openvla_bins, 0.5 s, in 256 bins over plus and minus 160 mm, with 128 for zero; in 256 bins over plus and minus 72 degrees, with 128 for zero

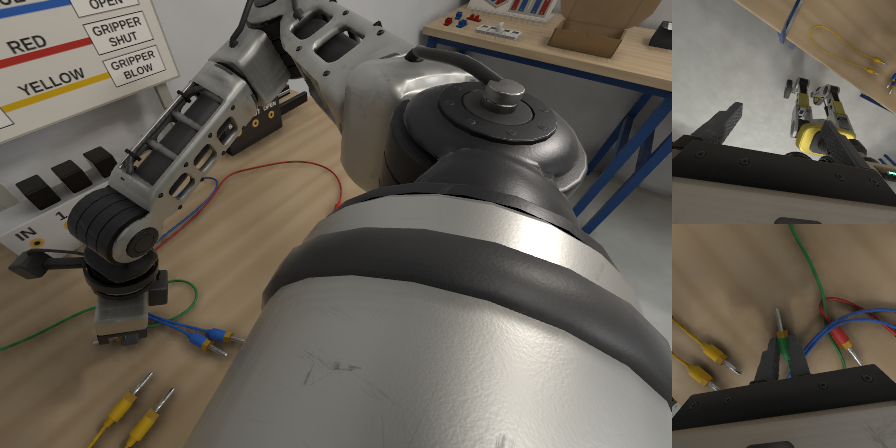R -292 150 432, -35 71 61, -36 -70 62, 14. L -248 267 -120, 0 66 75, 36 -70 62, 110. Base. Head -69 49. Camera 438, 0 -66 -75

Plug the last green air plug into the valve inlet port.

118 99 100 128 135 136 0 128 128 128 128 128 128 255 128 128 128 128 128
